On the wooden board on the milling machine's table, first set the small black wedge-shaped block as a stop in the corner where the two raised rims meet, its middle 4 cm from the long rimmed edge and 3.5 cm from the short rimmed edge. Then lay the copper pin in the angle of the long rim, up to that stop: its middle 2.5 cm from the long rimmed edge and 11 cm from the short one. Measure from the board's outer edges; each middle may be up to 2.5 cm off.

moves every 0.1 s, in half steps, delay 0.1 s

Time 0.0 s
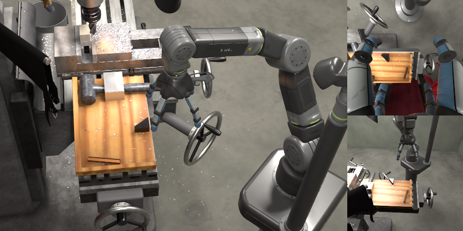C550 R505813518500600500440500420150t500414647i586500647m500586647r414500647e584784548

hold
R496502501500498500500t500506500i494500500m500494500r506500500
R492506500500494500500t500512500i489500500m500489500r511500500
R481514498498486500500t500511500i489500500m500489500r511500500
R470524497496478501500t500509499i490500499m500490499r510500499
R453534495496468501500t500506500i489500500m500489500r511500500
R441544494494460501500t500505500i489500500m500489500r511500500
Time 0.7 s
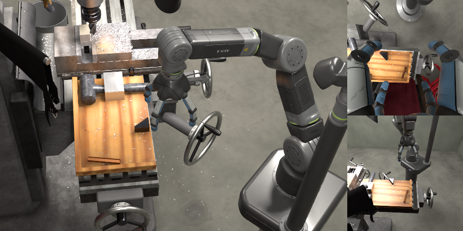C550 R501816518500600499448499414127t500428647i571500647m500571647r429500647e579787550

R430552492494452501500t500505500i488500500m500488500r512500500
R422558492493444504500t500507500i489500500m500489500r511500500
R418560491493440504500t500508500i489500500m500489500r511500500
R416562492493440506500t500508500i488500500m500488500r512500500
R416562492493442506500t500508500i488500500m500488500r512500500
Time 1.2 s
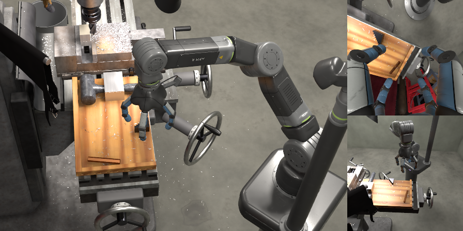C550 R483829516500600493489493401101t500438647i555500647m500555647r445500647e562799551

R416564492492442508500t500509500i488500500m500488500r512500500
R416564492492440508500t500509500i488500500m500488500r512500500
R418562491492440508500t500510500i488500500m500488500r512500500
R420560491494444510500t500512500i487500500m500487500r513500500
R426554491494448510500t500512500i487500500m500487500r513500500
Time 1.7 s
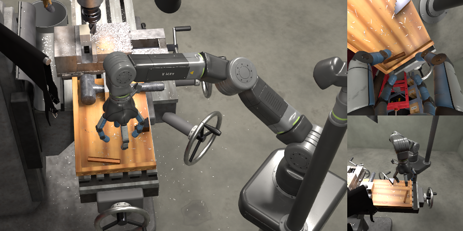C550 R463843513500599486536487408069t500452647i537500647m500537647r463500647e545813544

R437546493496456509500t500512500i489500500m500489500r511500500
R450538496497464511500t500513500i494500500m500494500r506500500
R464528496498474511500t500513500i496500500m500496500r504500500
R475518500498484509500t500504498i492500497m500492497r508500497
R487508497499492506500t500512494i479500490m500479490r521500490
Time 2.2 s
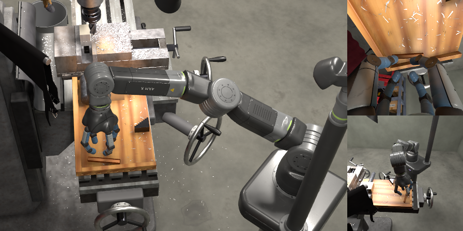C550 R451853512497598483564488424037t500472647i525500647m500525647r475500647e538821534

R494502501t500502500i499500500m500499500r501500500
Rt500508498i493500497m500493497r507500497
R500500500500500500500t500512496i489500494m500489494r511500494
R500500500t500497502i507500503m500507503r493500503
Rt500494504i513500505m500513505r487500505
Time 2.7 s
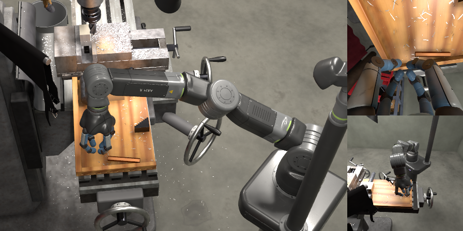C550 R450854512496598482566489425010t500484642i509500640m500510640r491500640e538821535

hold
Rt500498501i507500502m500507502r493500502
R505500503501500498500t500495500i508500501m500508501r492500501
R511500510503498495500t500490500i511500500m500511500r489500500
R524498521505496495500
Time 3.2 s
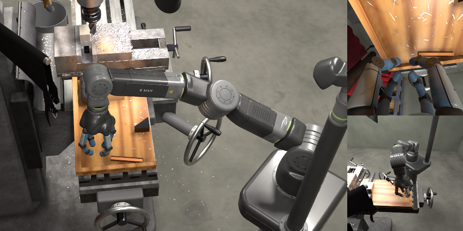C550 R450854512497598483565489425037t500473647i526500647m500526647r474500647e538821535

R539498536510494498500m500506500r494500500
R560498551515490501500
R578498566521488501500e568460605
R592500576523486501500
R601500585525484500500
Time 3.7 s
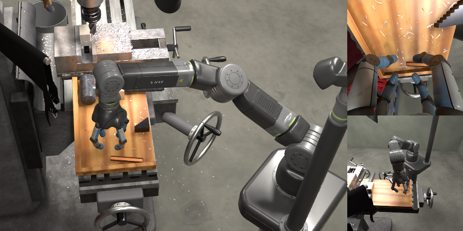C550 R463853523498600494570497429052t500466647i534500646m500534646r466500646e551813555

R598500581524484498500
R585500572522486499500
R566498554518490498500
R549498540512492497500
R530500524508496498500
